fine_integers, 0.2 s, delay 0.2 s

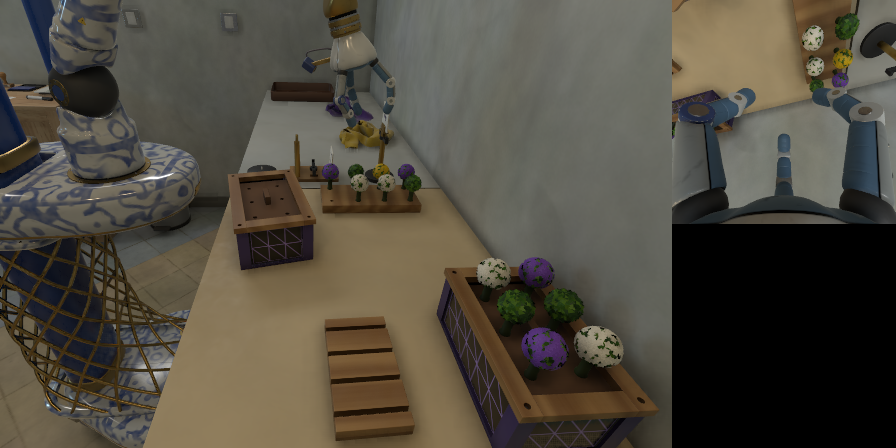R 612 -33 1074, 31 -4 -95, 71 68 20, 73, tips 0 -45 147, 38 22 147, -38 22 147. Base. Camera 471 -770 1269, 10 84 -54, 99 -10 4
61230,-3276,107414,11474,25944,1200,7255,0,-4450,14651,3836,2208,14666,-3814,2205,14650,0,0,0

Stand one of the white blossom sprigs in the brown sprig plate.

61226,-3266,107419,11474,25943,1198,7257,0,-4503,14641,3871,2222,14670,-3810,2191,14660,-70,7991,9
